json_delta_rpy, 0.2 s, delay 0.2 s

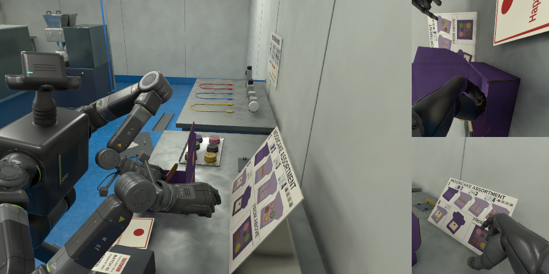R 562 -179 172, 18 49 -85, 93 19 31, 48, tips 15 4 125, 15 90 126, 6 44 74, -10 41 66, -21 39 60. L 383 75 44, 28 63 -73, -93 37 -4, 0, tips 15 -39 124, 24 -52 125, 6 -54 125, -10 -40 66, -21 -39 59. Base. Camera 618 -791 656, -7 90 -42, 100 9 2

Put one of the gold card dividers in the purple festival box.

{"left": {"position": {"x": 0.1, "y": -0.1, "z": 21.5}, "index": {"index_x": 0.6, "index_y": 1.0, "index_z": 0.1}, "ring": {"ring_x": 0.1, "ring_y": 0.0, "ring_z": -2.4}, "little": {"little_x": 0.5, "little_y": 0.0, "little_z": -1.4}}}
